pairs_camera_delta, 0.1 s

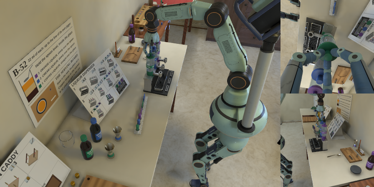R 67 -252 1461, -1 76 65, -86 -34 38, 15, tips 0 -14 146, 14 9 147, -13 8 146. Base. Camera 1094, 0 -73 -68

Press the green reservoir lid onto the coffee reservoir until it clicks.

position x=+1 y=+0 z=-1 grip=+7 thumb thumb_x=+0 thumb_y=-5 thumb_z=+0 index index_x=+4 index_y=+2 index_z=+0 middle middle_x=-4 middle_y=+2 middle_z=+0
